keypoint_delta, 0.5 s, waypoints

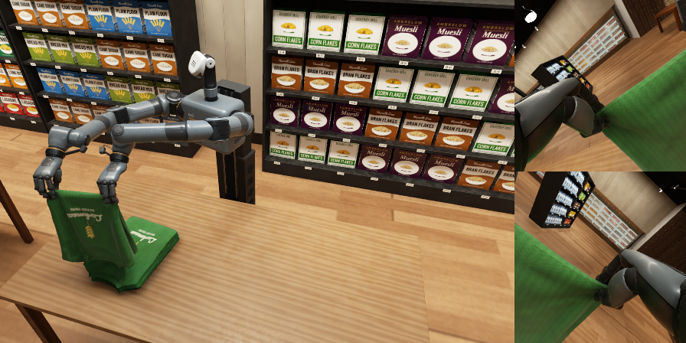R -745 820 962, -5 94 -32, -13 -33 -94, 2, tips 10 33 123, 24 50 125, 6 53 127, -13 47 121. L -532 821 935, -5 95 -32, 14 33 94, 2, tips 18 -32 124, 24 -50 125, 6 -51 126, -13 -48 121. Base. Camera 1253, 0 60 80, 100 0 0

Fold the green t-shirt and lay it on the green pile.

R506509471484486466481485477t512541480i498476487m500483491r500500500 L501507440480487467478485478t504458479i498525487m500516491r500500500 B500500500
